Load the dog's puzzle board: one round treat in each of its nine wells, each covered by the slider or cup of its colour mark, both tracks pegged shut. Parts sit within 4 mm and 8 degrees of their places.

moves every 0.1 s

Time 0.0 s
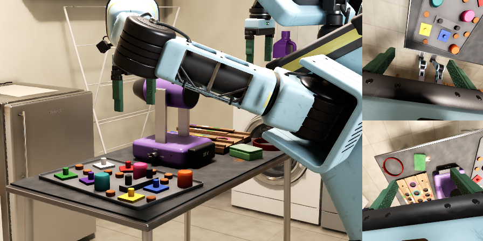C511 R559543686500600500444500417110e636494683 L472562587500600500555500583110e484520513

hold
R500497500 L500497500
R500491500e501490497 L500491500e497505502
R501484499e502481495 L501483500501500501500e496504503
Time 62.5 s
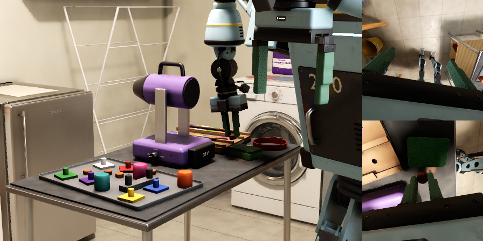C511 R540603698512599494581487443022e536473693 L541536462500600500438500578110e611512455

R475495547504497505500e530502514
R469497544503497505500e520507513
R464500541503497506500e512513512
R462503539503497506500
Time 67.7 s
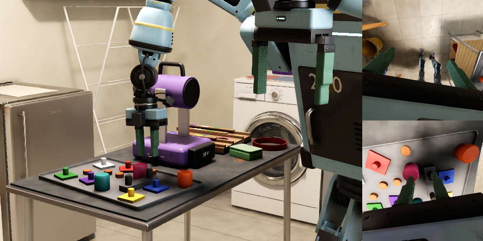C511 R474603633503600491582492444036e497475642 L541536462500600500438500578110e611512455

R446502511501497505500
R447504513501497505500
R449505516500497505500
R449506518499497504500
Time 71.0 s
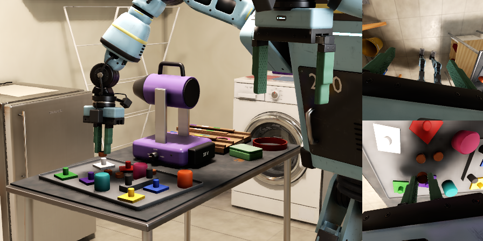C511 R447603639497599485588495452022e493486651 L541536462500600500438500578110e611512455

R552498482493496491500
R554500482491495490500
R554499482490495490500e511496523
R555498483491496491500e511497522
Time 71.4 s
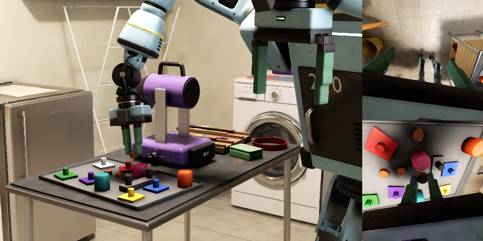C511 R470602632512596473589478459022e498482659 L541536462500600500438500578110e611512455

R554498485492496491500
R554497486492497492500
R554497487491497492500
R555497490492497492500
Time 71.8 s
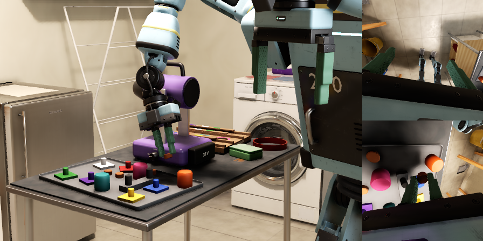C511 R494601627524590463587463467022e502481667 L541536462500600500438500578110e611512455

R556496493492497493500
R555496496493497494500
R556496500493498494500
R554497506495498495500
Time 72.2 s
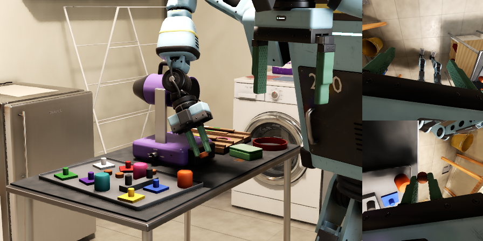C511 R518599626534582455584452475022e507482675 L541536462500600500438500578110e611512455

R552498512496499496500
R549499520497499497500
R546499527498500498500
R540501535
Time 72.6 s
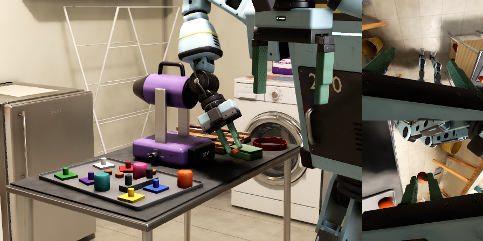C511 R539599634538579451582447478022e515483685 L541536462500600500438500578110e611512455

R533502542501501500500
R526503548502501501500
R519502551503501502500
R512502554505502502500e525490510
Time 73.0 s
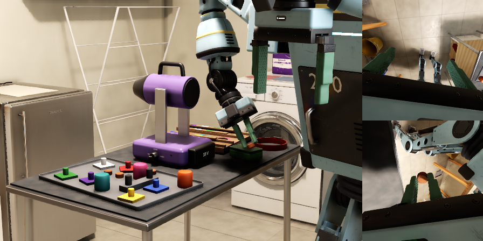C511 R551600654535580452583449476022e526480692 L541536462500600500438500578110e611512455

R505501555506503503500
R498501556506502504500
R491500555507502504500
R485499553508503504500
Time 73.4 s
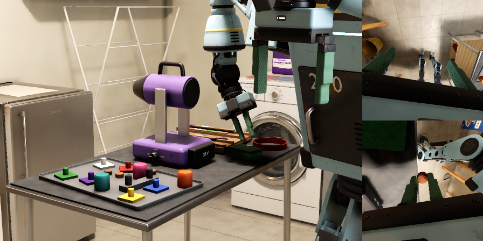C511 R550600678529586458584456468022e534476695 L541535462500600500438500578110e611512455

R481499552508503504500
R476500550508503505500
R472500549508502505500e505502503
R469500546508502505500
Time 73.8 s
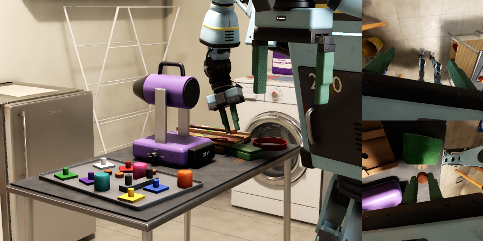C511 R539600700521592467585466460022e537476696 L541536462500600500438500578110e611512455

R466501544508502506500
R463503542509502507500
R460504540509503508500
R458505538509503510500
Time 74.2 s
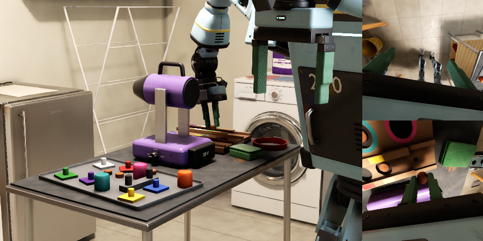C511 R523600718511597478586480454022e535480697 L541535462500600500438500578110e611512455

R457506536509502511500
R459508533508502510500
R460509530506502509500
R469508523503501506500
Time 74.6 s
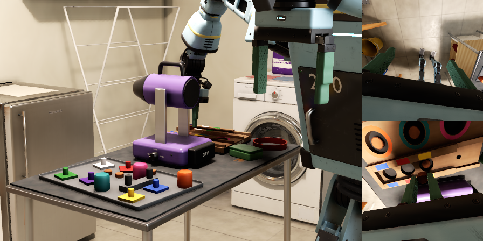C511 R505603732495599488587498450022e533488700 L541536462500600500438500578110e611512455

R481505514
R491503507501500501500
hold
hold
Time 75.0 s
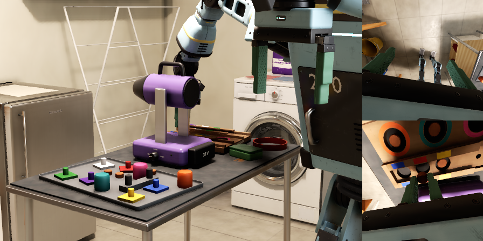C511 R499605736493599489586501450022e531492701 L541536462500600500438500578110e611512455

hold
R501509500
R501518500
R500520499e499515505
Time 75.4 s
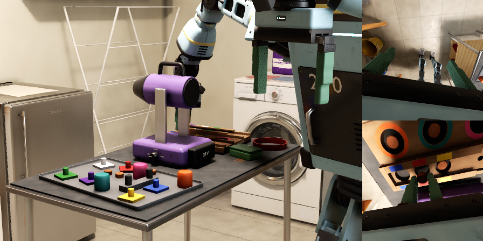C511 R500609736493599489586501450022e530495702 L541536462500600500438500578110e611512455

R500516500
R500511500
R501507500
R500504500
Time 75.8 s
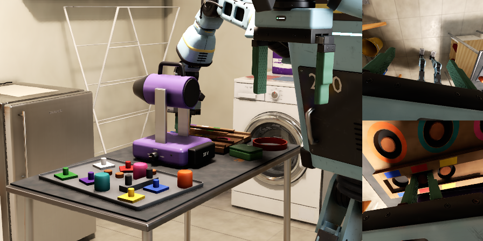C511 R500614736493599489586501450022e530499703 L541536462500600500438500578110e611512455

R500502500500500500510
R500501500500500500506
hold
hold
R500499500
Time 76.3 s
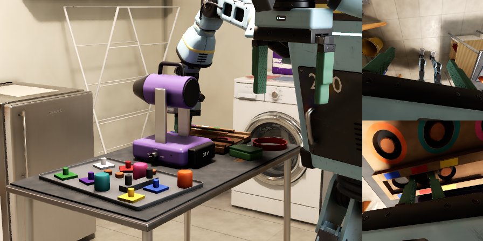C511 R500615736493599489586501450028e530499703 L541536462500600500438500578110e611512455

R500491500
R503483498
R516478489501500499500
R529478479501501498508
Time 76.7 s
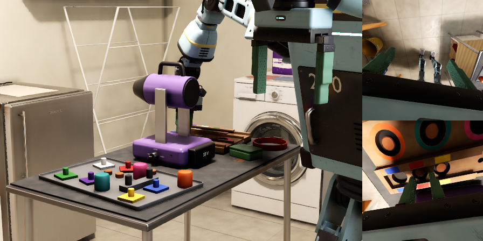C511 R503609734494599490586501450028e532492702 L541535462500600500438500578110e611512455

R538483472500501497500
R543492469500500496500
R544498467500500495500
R543500465500501493500
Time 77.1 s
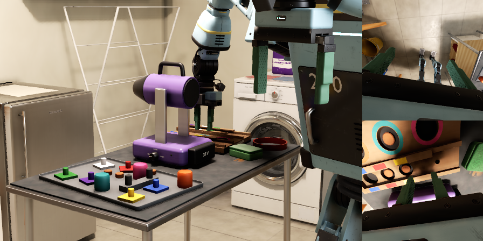C511 R520604721499600491586497449036e537480698 L541535462500600500438500578110e611512455

R541500463500501493500
R538501460500501493500
R533503457499501493500
R527504453499501493500
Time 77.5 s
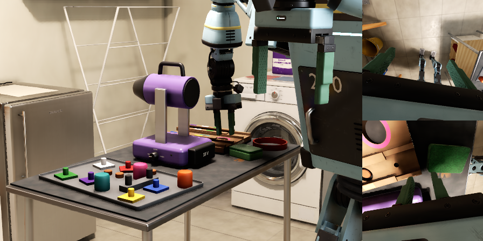C511 R537605704509599491584488447036e535475694 L541536462500600500438500578110e611512455

R519505449499501494500
R510506448499501495500
R498505448499501496500
R488504448499501497500
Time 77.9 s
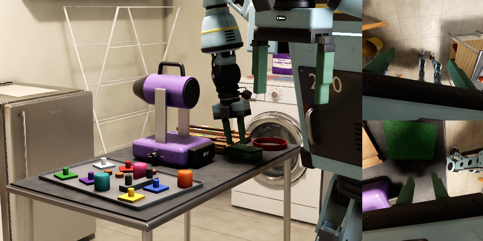C511 R542607682516598491582481446036e524477689 L541535462500600500438500578110e611512455

R480504450
R474503453
R468501456
R464500458499500501500
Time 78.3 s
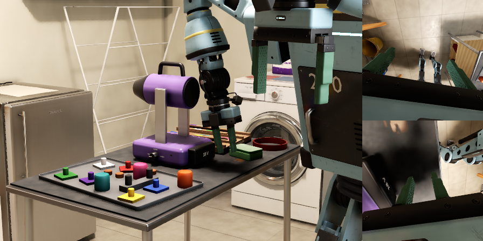C511 R532608662518598490582480446036e510479676 L541535462500600500438500578110e611512455

R460499459499501503500
R458498461499501504500
R457496464499500504500
R454494468499500505500
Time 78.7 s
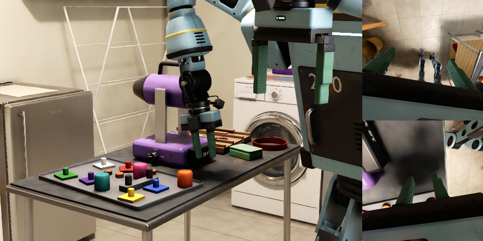C511 R515607645514599490582483446036e501477659 L541535462500600500438500578110e611512455

R451493472499500506500
R448493477499500507500
R446494485499500508500
R445495493499499508500
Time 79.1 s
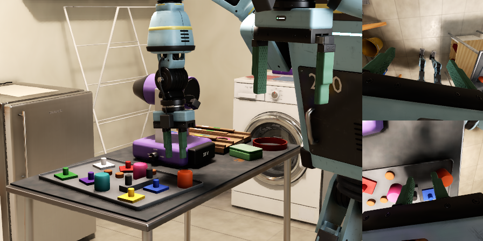C511 R493605634504599489583490446036e499474645 L541536462500600500438500578110e611512455

R445498502499499507500e496503492
R445500509500499506500e494509497
R446502514500499505500e492512498
R447504517501498505500e490516497
